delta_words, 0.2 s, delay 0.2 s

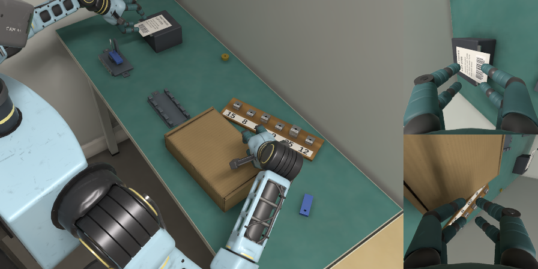R 131 850 646, -13 68 72, -34 -71 62, 15, tips 19 -15 131, 19 16 131, -19 15 131, -19 -16 131. L -224 855 1180, 63 67 39, -57 74 -36, 32, tips 18 24 131, 19 -24 131, -19 -24 131, -19 24 131. Base. Camera 1777, 0 78 62, 100 1 0

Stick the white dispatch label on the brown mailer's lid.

R open 1t500500500i500500500m500500501r500500501 L down 28 near 2 tipaway 0 close 1t501501499i500500500m500500500r500500500 B500500500
